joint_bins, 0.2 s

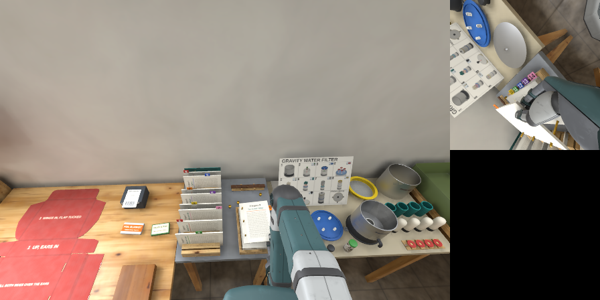R joints -8 98 123 -107 172, 415 37 117, 95 22 22, 24 -9 -97, 2, tips 16 38 124, 21 55 125, 4 55 125. Torso joints 873. Base. Camera 21 185 1028, 71 11 -70, 15 -99 0

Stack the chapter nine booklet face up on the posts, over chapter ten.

128 133 122 131 128 0 127 126 129 128 129 128 128 129 128 128 128 128 128
